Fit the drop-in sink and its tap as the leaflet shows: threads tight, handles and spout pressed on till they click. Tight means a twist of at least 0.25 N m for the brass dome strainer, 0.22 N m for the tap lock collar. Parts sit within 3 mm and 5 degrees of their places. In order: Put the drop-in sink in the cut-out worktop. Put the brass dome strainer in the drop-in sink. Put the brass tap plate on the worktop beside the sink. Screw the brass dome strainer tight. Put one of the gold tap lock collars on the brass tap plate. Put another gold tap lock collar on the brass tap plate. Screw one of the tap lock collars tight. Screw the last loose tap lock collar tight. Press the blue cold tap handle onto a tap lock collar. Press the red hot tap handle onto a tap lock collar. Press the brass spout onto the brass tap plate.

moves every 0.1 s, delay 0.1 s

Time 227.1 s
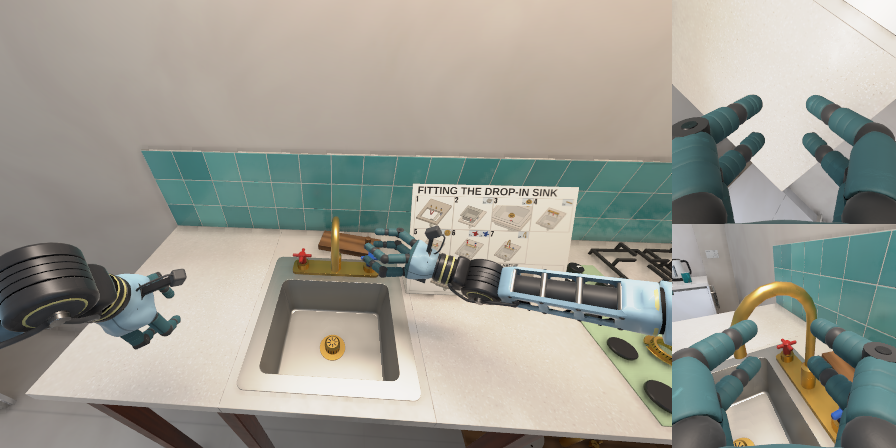C538 R522594352413503548548503587042t518471631i519529631m481529631r481471631e618558276 L420599314489589544545544422034t518525631i519475631m481475631r481525631e374553232 E489538

hold
hold
R500499499
hold
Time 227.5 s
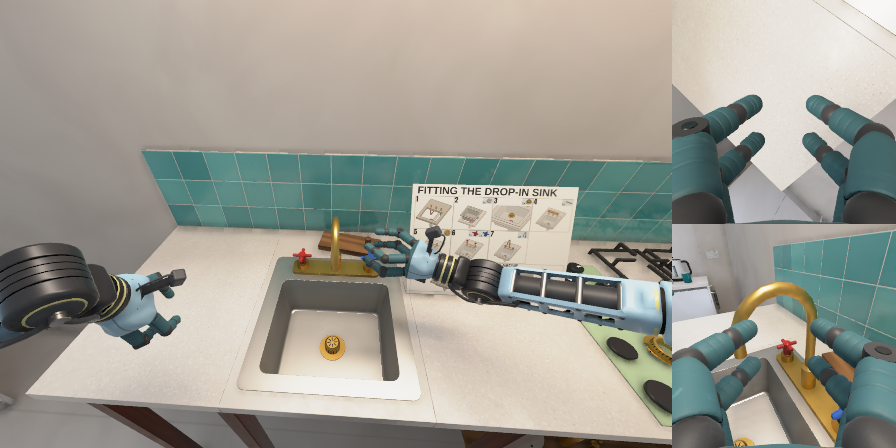C538 R522594352412503548548503587042t518471631i519529631m481529631r481471631e618558276 L420599314489589544545544423034t518525631i519475631m481475631r481525631e374553233 E489538

hold
hold
hold
hold
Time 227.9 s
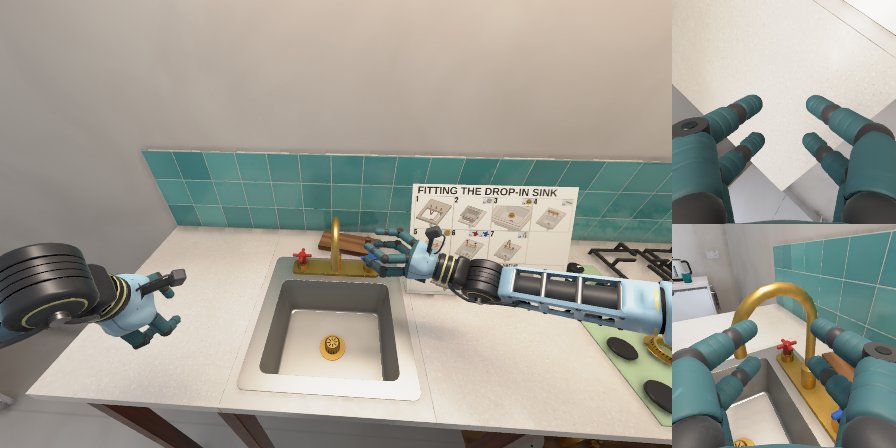C538 R522594352412503548548503587042t518471631i519529631m481529631r481471631e618558276 L420599314489589544545544423034t518525631i519475631m481475631r481525631e374553232 E489538

done
